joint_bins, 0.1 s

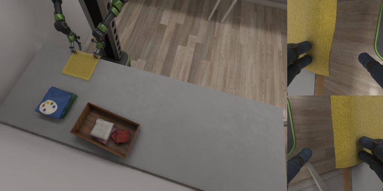R joints -25 -31 99 16 -73 11, 256 -102 778, 49 26 -83, 86 0 51, 70, tips 0 -44 146, 12 43 147, -12 42 146. L joints -25 -32 99 15 -72 10, 251 108 778, 49 -26 -83, -86 0 -51, 70, tips 0 44 145, 12 -43 146, -12 -42 146. Torso joints 762. Base. Camera 887 732 1835, -33 -9 -94, -28 96 1

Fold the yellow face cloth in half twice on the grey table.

125 124 129 126 140 129 139 128 128 128 128 128 128 128 128 128 124 124 129 126 141 130 139 128 128 128 128 128 128 128 128 128 128 128 128 128
